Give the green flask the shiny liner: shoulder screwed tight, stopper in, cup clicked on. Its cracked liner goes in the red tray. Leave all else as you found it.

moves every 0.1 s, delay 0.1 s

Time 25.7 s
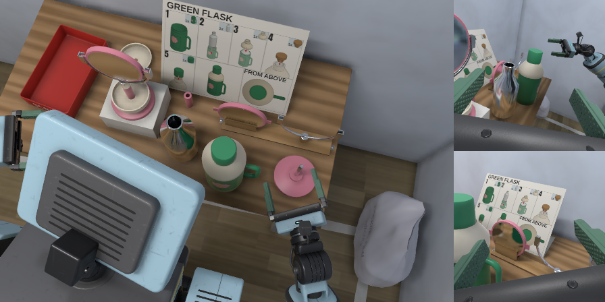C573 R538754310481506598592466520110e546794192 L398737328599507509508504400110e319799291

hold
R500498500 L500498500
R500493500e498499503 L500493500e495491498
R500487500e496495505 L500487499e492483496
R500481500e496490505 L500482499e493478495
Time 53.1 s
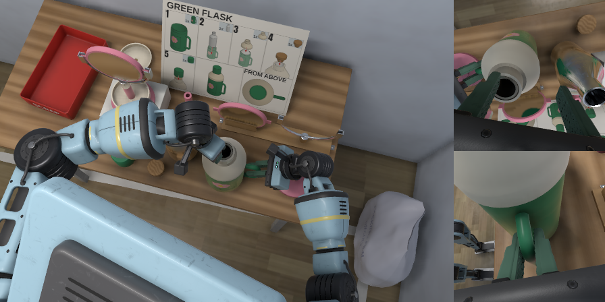C573 R516794325428568514519500598014e559753241 L491750326503600502431501572073e417705307

L519493504499514502500
L509497503500507501500
hold
hold
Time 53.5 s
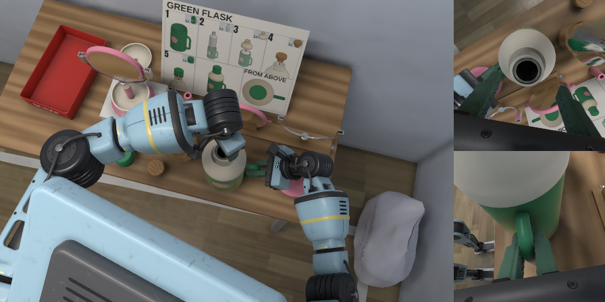C573 R516794325428568514519500598014e559753241 L498748327500600500446500584073e424702306

L500500500
L500501500
L501508500
L501516499
L501522499
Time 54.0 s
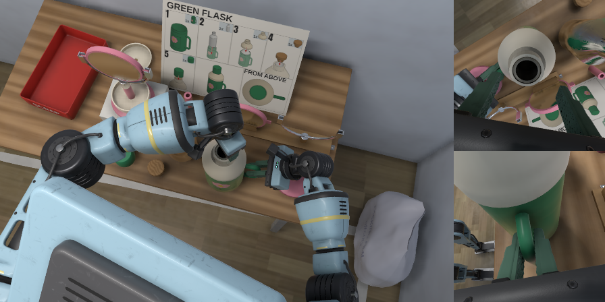C573 R516794325428568514519500598014e559753241 L498749327500600500446500584073e424703305

L501525499
L501525499
L501522499
L500518500
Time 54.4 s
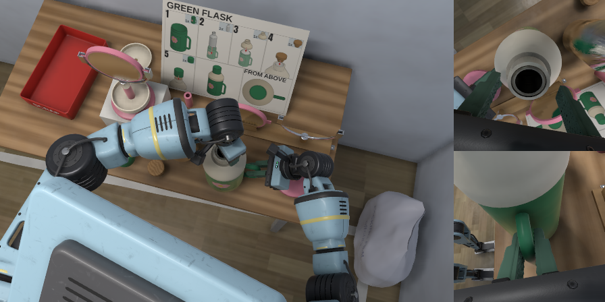C573 R516794325428568514519500598014e559753241 L498760327500600500446500584073e425709305

L500513500e500511498
L500508500e500508498
hold
hold
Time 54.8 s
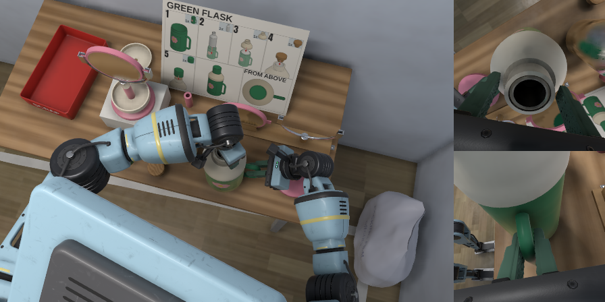C573 R516794325428568514519500598014e559753241 L498765327500600500446500584073e425712304

L500500500500500500460
L500500500500500500460
L500500500500500500460
L500500500500500500460
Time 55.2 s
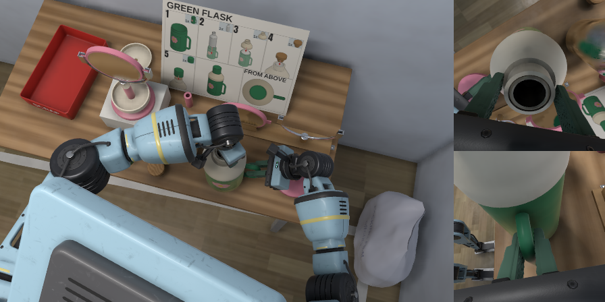C573 R516794325428568514519500598014e559753241 L498765327500600500446500584057e425712304

L500500500500500500490
L500500500500500500490
L500500500500500500490
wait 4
L500500500500493500500
L500500500500486500500
L500500500500476499500
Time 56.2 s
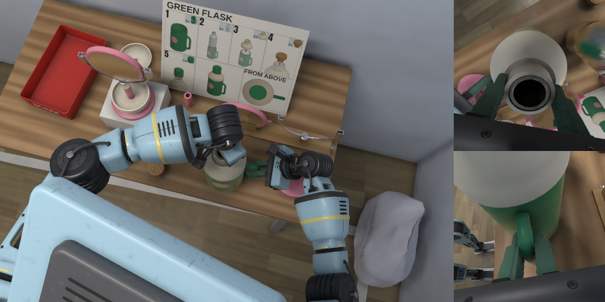C573 R516794325428568514518500598014e559753241 L498765327500600500443500582055e425712304

L500500500501468499500
L500500500501458499500
L500500500501450499500
L500500500501446499500
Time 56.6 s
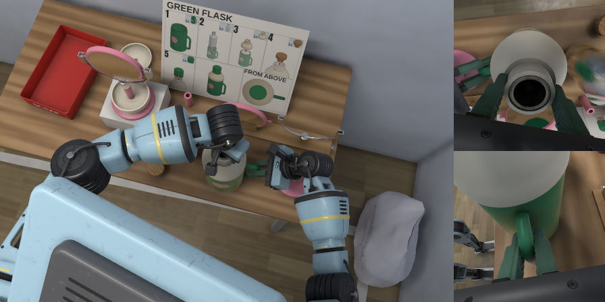C573 R516794325428568514518500598014e559753241 L498765327500600500408500539055e425713303

L500500500501446499500
L501500500501445499500e501509497
L501500500501446498500
L501500500501446498500
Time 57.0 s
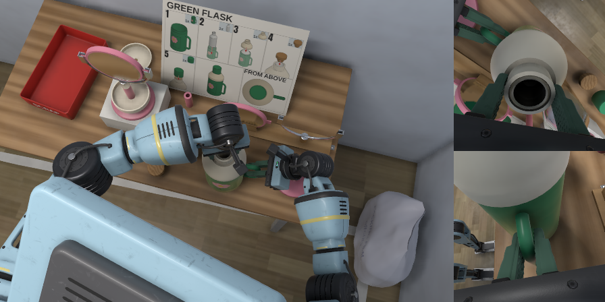C573 R516794325428568514519500598014e559753241 L498765327499600500405499469055e426715303

L501500500501446498500
L501500500502446498500
L502500500502445498500
L502500500502446499500e502510496
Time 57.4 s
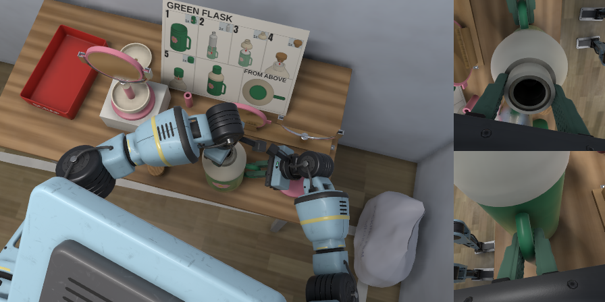C573 R516794325428568514519500598014e559753241 L498765327499600499467498406055e426718302

L502500500503446499500
L501500500503446499500
L501500501503446499500
L501500501503446499500
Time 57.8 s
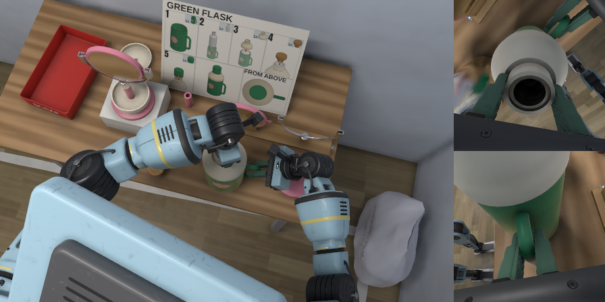C573 R516794325428568514519500598014e559753241 L498765326500600498546499411055e427722300

L501500501503445500500e504511494
L500500500502446500500
L500500500502446500500
L500500500502446500500
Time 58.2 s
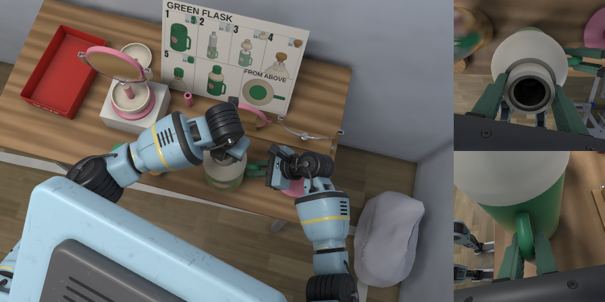C573 R516794325428568514519500598014e559753241 L498764327501600499593499463055e428726298

L501500500502446500500
L501500500501446500500e508509491
L501500500501446500500
L500500499501447500500e504504495
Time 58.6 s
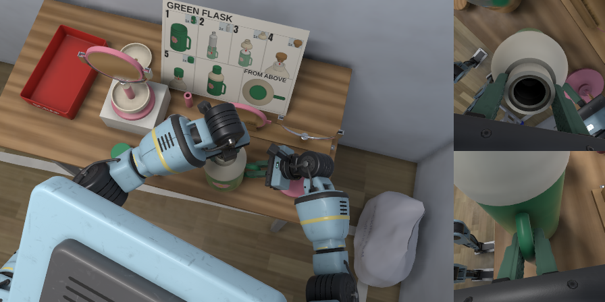C573 R516794325428568514519500598014e559753241 L498764327501600499590500543055e431729295

L500500499501449500500
L500500500501456500500e499498501
L500500500501465500511e495493507
L500500500501479500500
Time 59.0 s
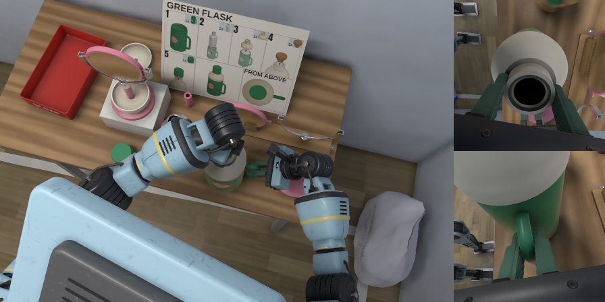C573 R516794325428568514519499598014e559753241 L498764327500600499531501595055e431729295

L500500500501492500500
hold
L500500501500502500500
L500500501500512500500e495491507
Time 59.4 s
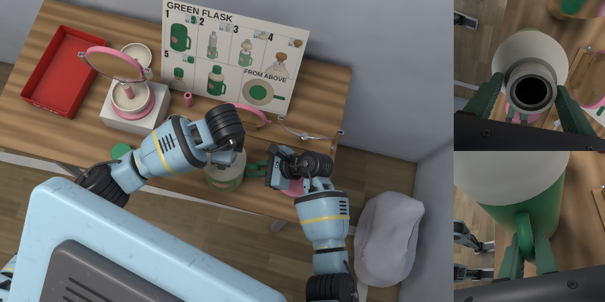C573 R516794325428568514519500598014e559753241 L498764327500600500519500598066e431729295

L500500500500525500500e491484512
L499500501500539501500e490482512
L499500500499549501500
L499500500499552501500
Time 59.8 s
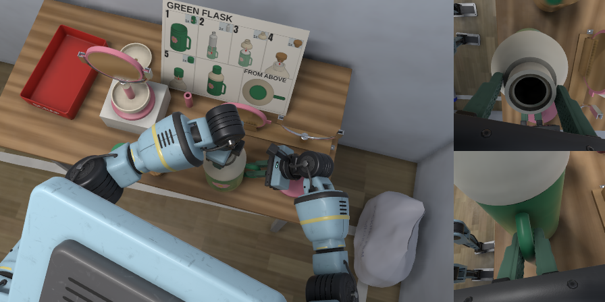C573 R516794325428568514519500598014e559753241 L499764327500600500552500585066e428724299

L500499500499552500500
L500499501499553500500
L500500501499553500500
L500500500500553501500
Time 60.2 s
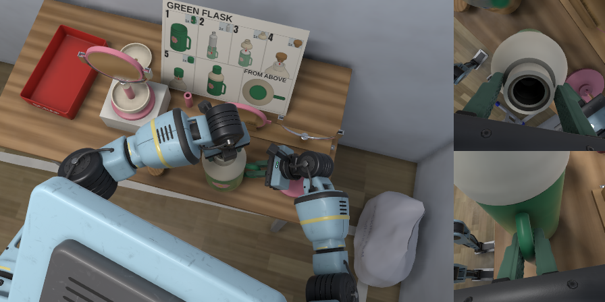C573 R516794325428568514519500598014e559753241 L498764327500600500597500523066e426720301

L500500500500553501500
L500500500499553501500
L500499501499553500500
L500500500499553500500
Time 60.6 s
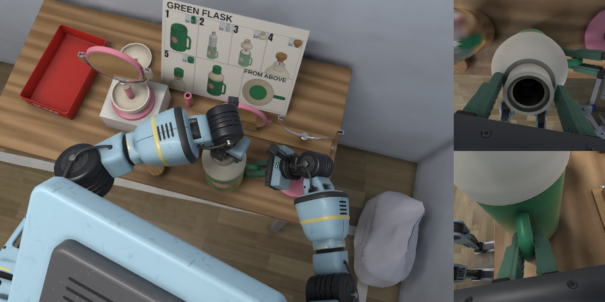C573 R516794325428568514519500598014e559753241 L498764327500600500584500446066e426716303

L500500500499553501500
L500500500500553501500e500497500
L500500500500553500500
L500500500499553501500
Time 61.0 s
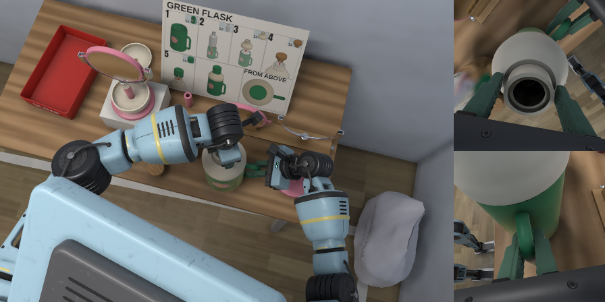C573 R516794325428568514519500598014e558753241 L498764327500600500509500400066e425713303

L500500500499552501500
L501499500499545500500
L499500501500535500500
L499500500500521500500
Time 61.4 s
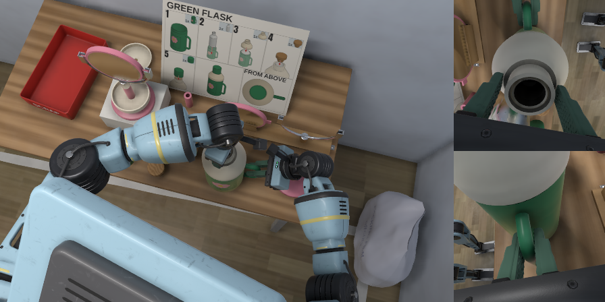C573 R516794325428568514519500598014e558753241 L499764327500600500447500415066e425711304

hold
hold
L501500500500500500460
L501500500500500500460
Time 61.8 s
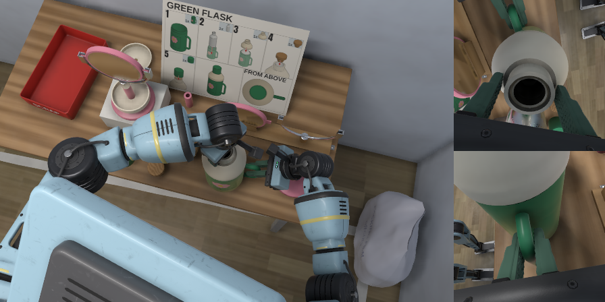C573 R516794325428568514519500598014e558753241 L498764327500600500432500426066e424711304

L500500500500500500460
L500500500500499500490
L500500500500498500490
L500500500500488500490
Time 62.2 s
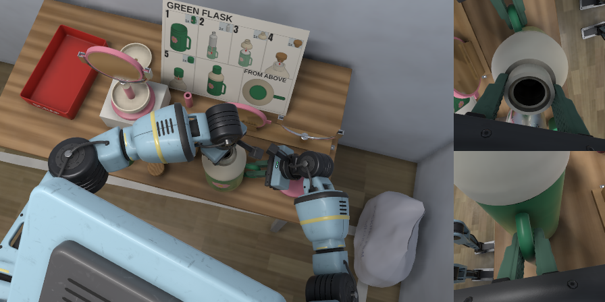C573 R516794325428568514519500598014e558753241 L498764327500600500432500426055e424711304

L500500500500475500500
L500500500501462500500
L500499500501452500500
L500499500501448499500e501508498
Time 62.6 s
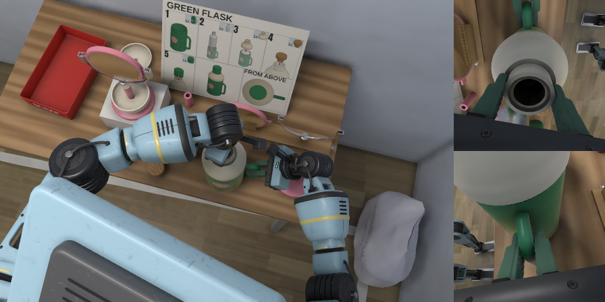C573 R516794325428568514519500598014e559753241 L498764326500600500471500404055e425712304

L500499500501447499500
L501499500501447499500
L501500500502447499500
L501500500502447499500
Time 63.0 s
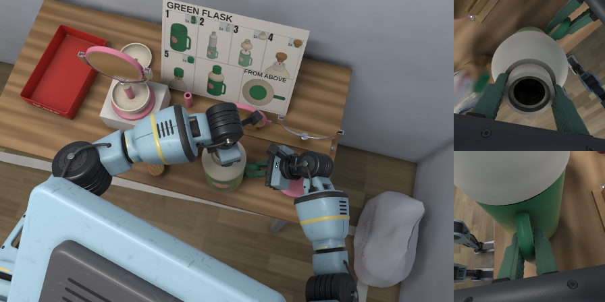C573 R516794325428568514519500598014e559753241 L498764327500600499549499413055e425715303

L500500500501447500500
L500500500501447500500
L500500500501447500500
L500500500501447500500
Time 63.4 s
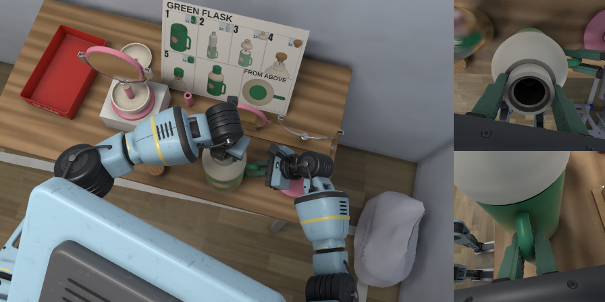C573 R516794325428568514519500598014e558753241 L498764327500600499594500465055e426717302

L500500500501447500500
L501500499501447499500e503510496
L501499499501447499500
L501499499501447499500
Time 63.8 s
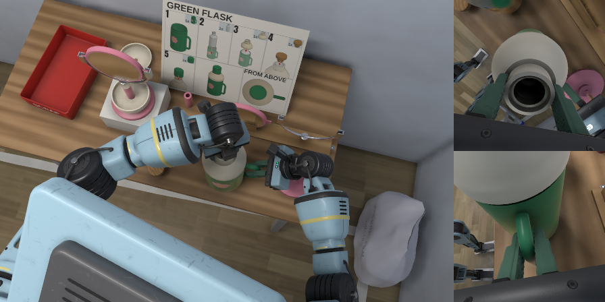C573 R516794325428568514519500598014e559753241 L498764327500600499586501552055e427721300

L501500500501448499500
L501500500502455499500
L501500500502465499500
L501500500502479499500
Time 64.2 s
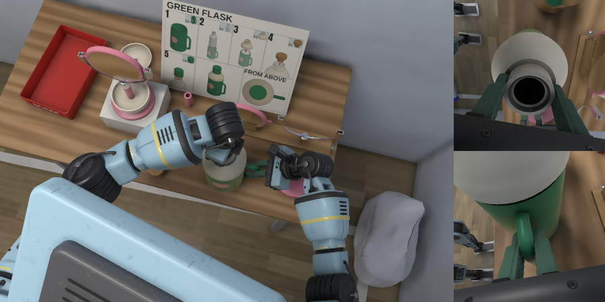C573 R516794325428568514519500598014e559753241 L498764327500600499536501593055e428723299

hold
hold
L501500500501500500511
hold
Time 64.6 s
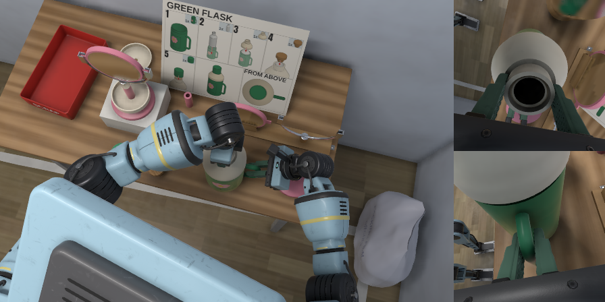C573 R516794325428568514519499598014e559753241 L498764327500600499518501598055e428724299

hold
hold
L499500501501502500500
L500500501500512500500
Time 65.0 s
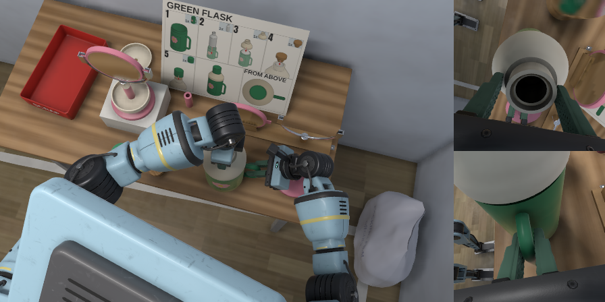C573 R516794325428568514519500598014e558753241 L499764326500600500518500598066e428724299

L500500500500525500500
L500500500500539500500
L500500500499549501500
L500500500499552501500e498495503
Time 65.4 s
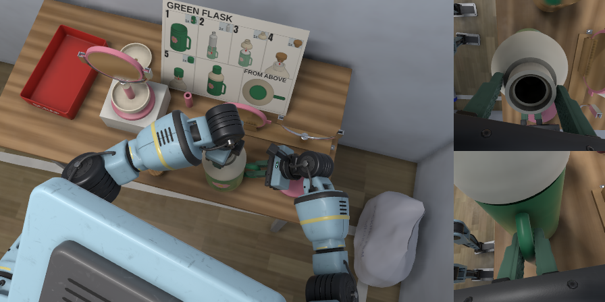C573 R516794325428568514519500598014e558753241 L498764327500600500552500585066e427722300

L499499501499552501500
L499500501499553501500
L500499501499554500500
L500500500499553500500
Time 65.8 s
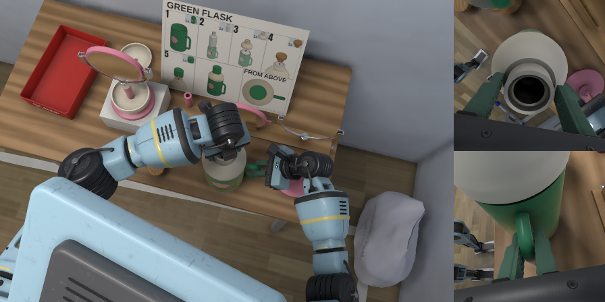C573 R516794325428568514519500598014e559753241 L498764327500600500599500513066e426718302

L500500500500553500500
L500500500500553501500
L500500500499553501500
L500500500499553501500
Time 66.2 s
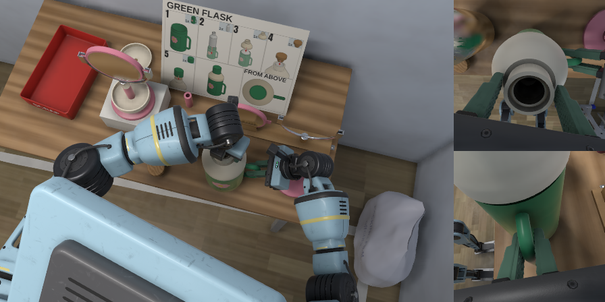C573 R516794325428568514519500598014e559753241 L498764327500600500584500446066e425716303

L500499500499552500500
L500500500499553500500
L500500500500553501500e499498501
L500499500500553501500
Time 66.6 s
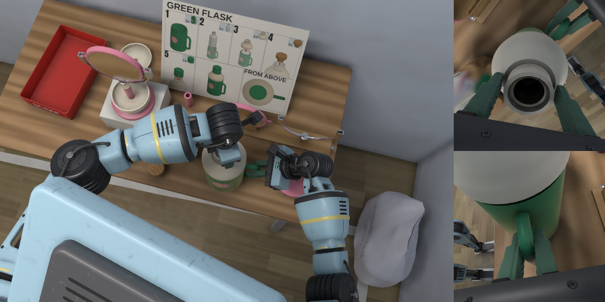C573 R516794325428568514519500598014e559753241 L498764327500600500509500400066e425713304

L500500500499552501500
L500500501499545500500
L500500500499536500500
L500499500500521500500
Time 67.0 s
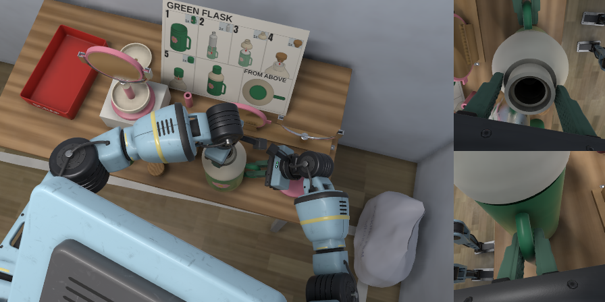C573 R516794325428568514519500598014e559753241 L498764327500600500447500415066e424711304

hold
hold
L500500500500500500460
L500501500500500500460
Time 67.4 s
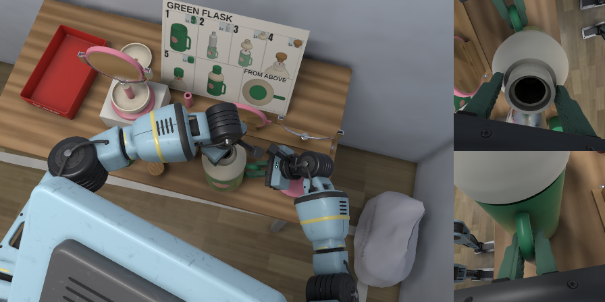C573 R516794325428568514519500598014e559753241 L498763327500600500432500426066e424710305

L500501500500500500460
L500500500500499500490
L501500500500498500490
L501500500500488500490
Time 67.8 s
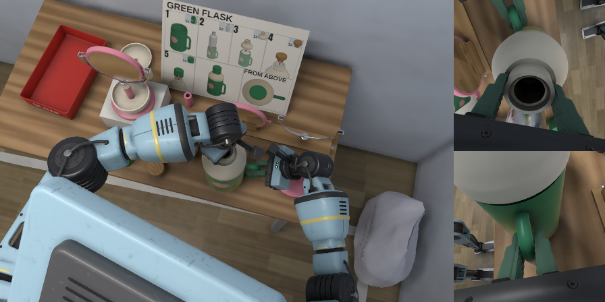C573 R516794325428568514519500598014e559753241 L498763327500600500432500426055e424711305

L500500500500475500500
L500500500500461499500
L500500500501452499500
L501500500501448499500
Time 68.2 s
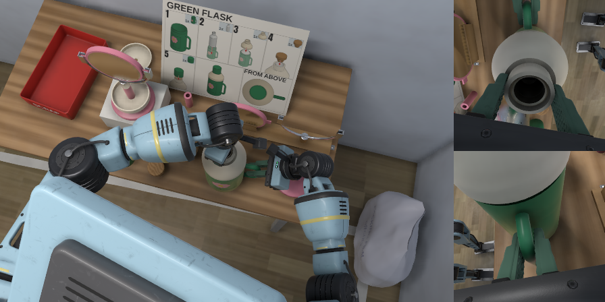C573 R516794325428568514519500598014e559753241 L498763327500600500471500404055e425712304

L501500500501446499500
L501500500502447499500e501509497
L501500500502447499500
L501500501502447499500
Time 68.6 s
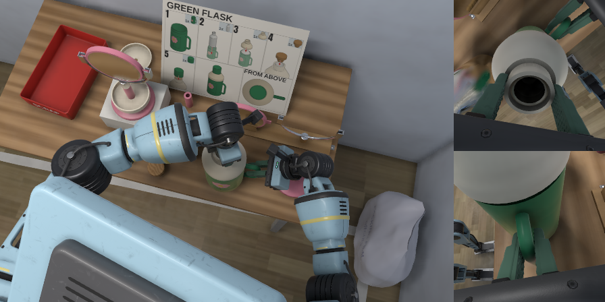C573 R516794325428568514519500598014e559753241 L498763326499600499540499408055e425714303

L500500501502447499500
L500500500502447499500
L500500500502447500500
L501500500502447500500
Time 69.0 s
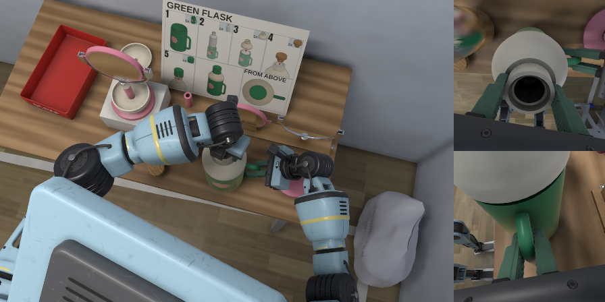C573 R516794325428568514519500598014e559753241 L498763327500600499597499475055e426717302

L500500500502447500500
L500500500501447500500
L500500500501447500500
L501499499501447500500e504510495
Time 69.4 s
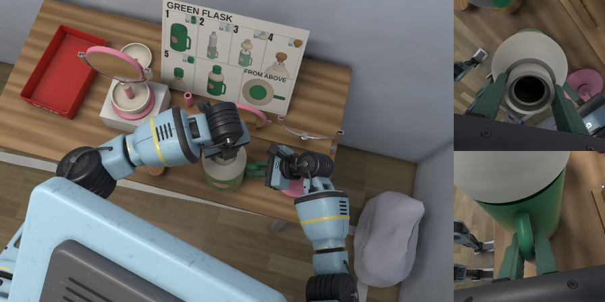C573 R516794325428568514519500598014e559753241 L498763327500600499586500552055e427720301

L501499499501448500500
L501499500501456499500
L500500500501465499500
L500500500501479500500
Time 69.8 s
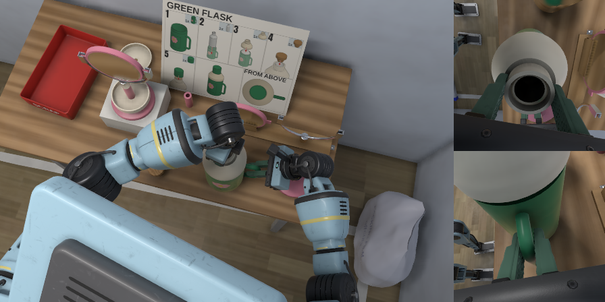C573 R516794325428568514519500598014e559753241 L498763327500600499537501593055e428723300

hold
L500500500500499500500
L500500500
hold
hold
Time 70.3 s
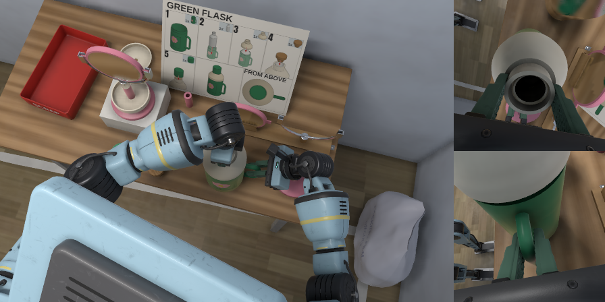C573 R516794325428568514519500598014e559753241 L498763327500600500519500598055e428723299

L500493500
L500486500
L500476500
L500469499
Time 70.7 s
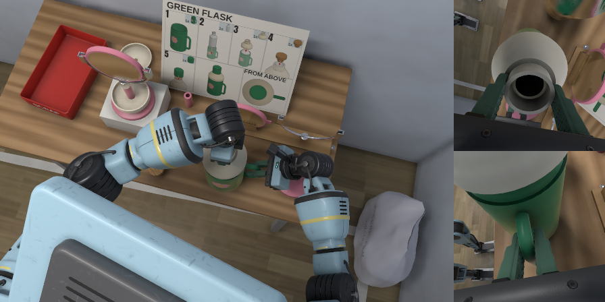C573 R516794325428568514519500598014e559753241 L498757327500600500519500598055e429721300

L501461500e501473507
L499458501e497463510
L493461502500499500500e490463511
L486466503e483468511
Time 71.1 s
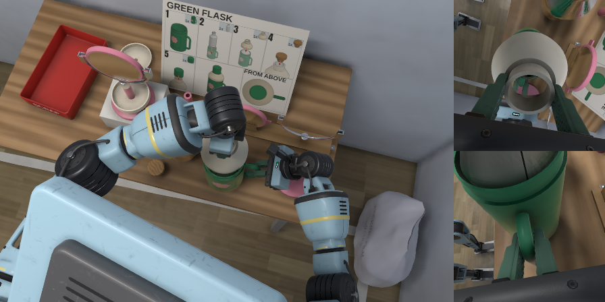C573 R516794325428568514519500598014e559753241 L497740327500600500519500598055e427707304

L473471506e470471513
L461477509500499500500e458472514
L452486511e448474512
L447495511499498500500e444477508
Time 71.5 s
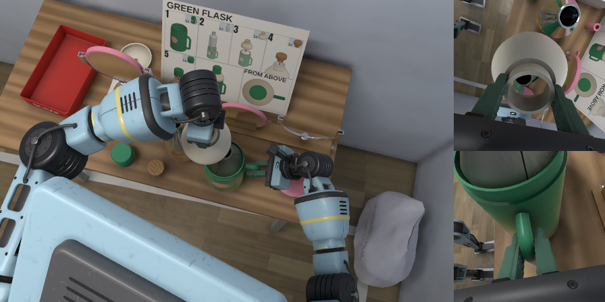C573 R516794325428568514519500598014e559753241 L482730330500600501518499598055e410695309

L446504511e444486504
L447511510499499500500e448499500
L448516510499499500500
L449517511500498500500
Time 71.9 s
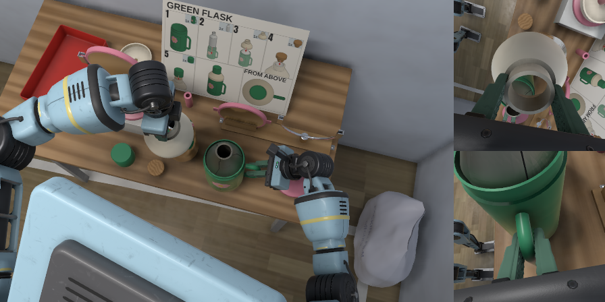C573 R516794325428568514519500598014e559753241 L462733334500600500516500599055e392692310

L449520511
L450521510500499500500
L451521510499499500500
L451522510499498501500
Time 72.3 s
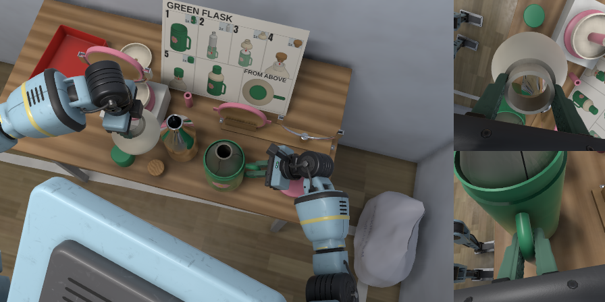C573 R516794325428568514519500598014e559753241 L440742339500600500514500599055e373697307

L452523510500498501500
L452523510
L451524510500499500500
L453525509500498500500
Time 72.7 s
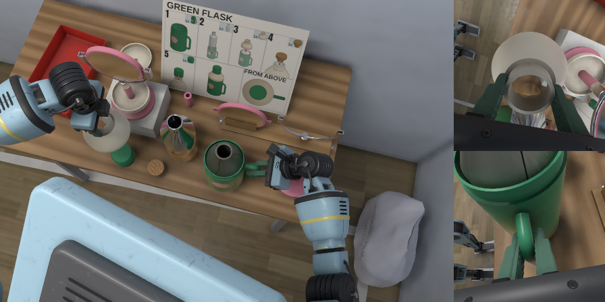C573 R516794325428568514519500598014e559753241 L419752343500600500511500599055e357701300

L454528509
L454530509500499500500
L457532509500499500500
L460535508
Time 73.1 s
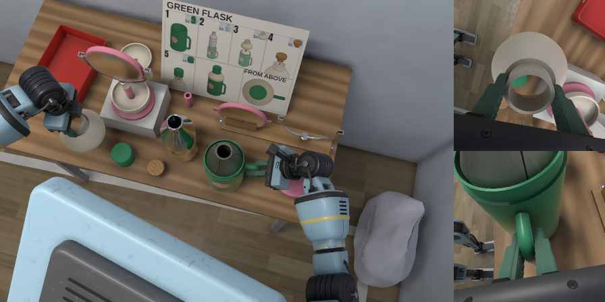C573 R516794325428568514519500598014e559753241 L399765347500600500509500600055e346705292

L470537506
L480539504500499500500
L491542502
L497544501
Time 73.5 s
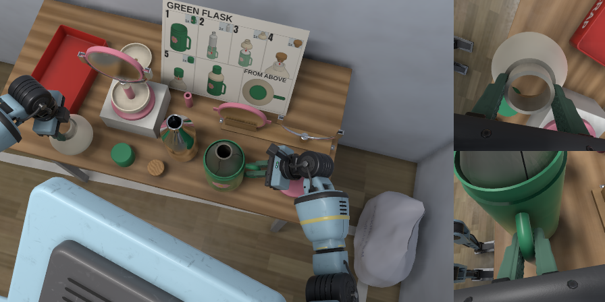C573 R516794325428568514519500598014e559753241 L387784350500600499508501600055e344712289

L500541500
L500537499
L500529500501500501500
L500520500
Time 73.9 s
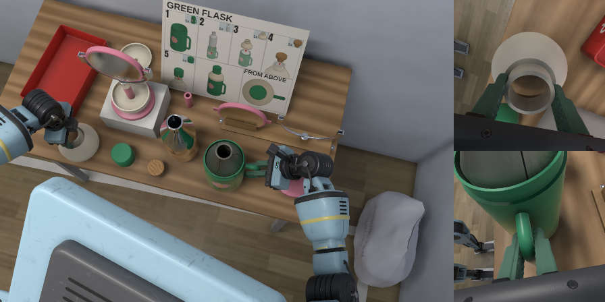C573 R516794325428568514519500598014e559753241 L387800350500600500508500600055e347719289

L500510500
L500502500
hold
hold
L500500500
